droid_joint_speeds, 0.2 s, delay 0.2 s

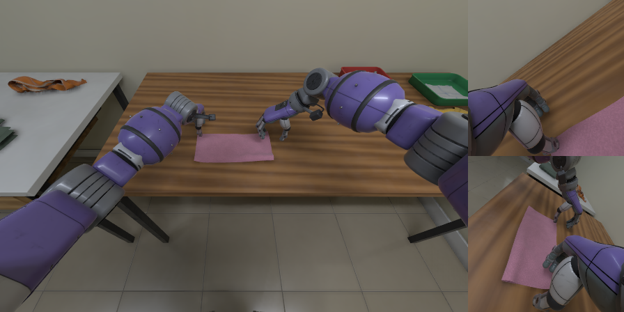R joints 98 31 -79 58 103 -60 -56, 614 -134 52, -2 -6 -100, 28 96 -6, 50, tips 14 14 124, 21 79 125, 4 79 125, -13 79 122. L joints 76 17 -45 63 19 -56 35, 698 128 19, 11 0 -99, -99 0 -11, 48, tips 15 -15 124, 21 -78 125, 4 -79 126, -13 -79 121. Torso joints 412. Base. Head 0 52. Camera 168 0 506, 62 0 -78, 0 -100 0

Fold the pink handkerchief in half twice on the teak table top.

[-0.03, -0.13, 0.04, -0.28, 0.08, -0.14, -0.38, 0.48, 0.000, 0.000, 0.000, 0.000, 0.000, 0.000, 0.000, 0.000, 0.000, 0.000, 0.000, 0.000, 0.01, 0.01, 0.00, 0.02, 0.01, -0.03, -0.01, 0.50, 0.000, 0.000, 0.000, 0.000, 0.000, 0.000, 0.000, 0.000, 0.000, 0.000, 0.000, 0.000, -0.001, 0.000, 0.000, 0.00, 0.00, 0.00]
